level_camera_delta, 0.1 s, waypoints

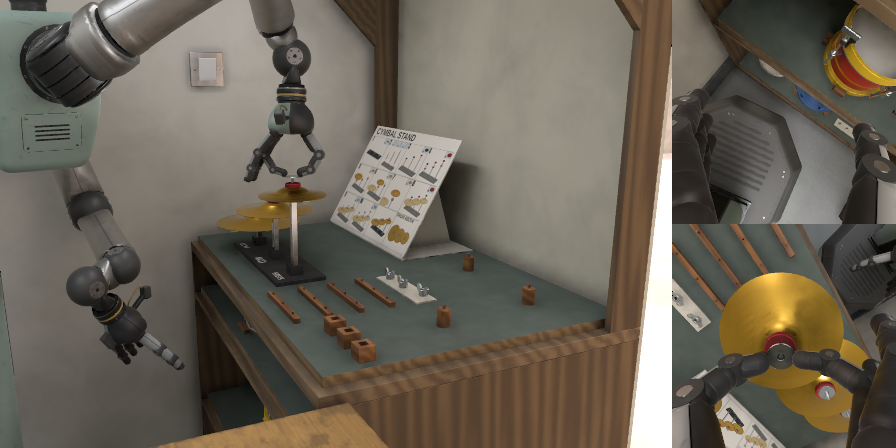R -93 220 1297, -2 99 -12, -99 -1 12, 18, tips 0 -21 129, 23 82 143, 0 15 131, -23 83 143. L -395 604 1280, 37 83 42, 81 -6 -58, 126, tips 0 76 145, 23 -74 147, 0 -74 147, -23 -74 147. Base. Camera 1254, 0 24 97, 100 1 0

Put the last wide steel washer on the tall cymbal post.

R499504500499500500485t500504498i500501500m500494497r500500500 L500500500500500500500 B500500500
